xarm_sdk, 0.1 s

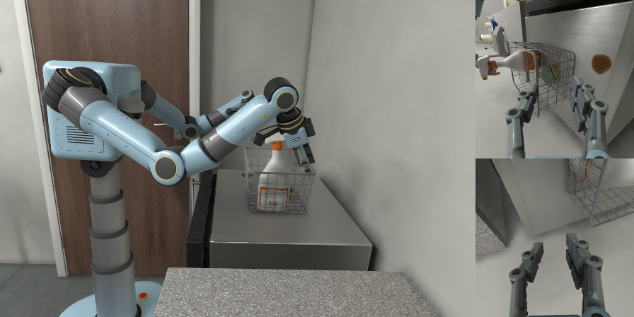R 674 -298 1085, 44 29 -85, 4 94 35, 34. L 548 220 1057, -1 -82 -57, 0 57 -82, 47. Camera 451 -1063 1340, 4 95 -30, 100 -3 4
right.set_servo_cartesian([673.9, -298.2, 1085.4, 157.8, 23.8, 168.1])
right.set_gripper_position(279)
left.set_servo_cartesian([548.3, 220.0, 1057.2, -125.0, -0.4, 179.6])
left.set_gripper_position(383)

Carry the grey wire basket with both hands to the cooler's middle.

finish()
